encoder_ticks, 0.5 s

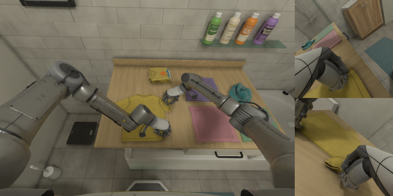R joints 43 30 -46 65 88 -64 -69, 656 -137 874, 0 2 -100, 0 100 2, 3, tips 18 46 129, 24 63 132, 6 68 133, -11 69 131. L joints 71 24 -122 97 9 -13 61, 433 -63 875, 0 -2 -100, 0 100 -2, 3, tips 18 -47 129, 24 -64 132, 6 -68 133, -11 -69 131. Torso joints 915. Base. Head 0 52. Camera 132 32 1609, 61 -2 -79, 0 -100 2
2532,2389,1527,2790,3050,1324,1258,3,18,46,129,24,63,132,6,68,133,-11,69,131,2861,2316,662,3152,2156,1902,2747,3,18,-47,129,24,-64,132,6,-68,133,-11,-69,131,915,0,0,2048,2048,2640

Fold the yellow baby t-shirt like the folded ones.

2534,2383,1525,2788,3047,1326,1261,0,19,65,121,23,49,129,6,59,132,-11,63,131,2857,2325,663,3156,2152,1904,2743,0,20,-65,122,22,-51,129,6,-58,131,-11,-63,131,915,0,0,2048,2048,2640
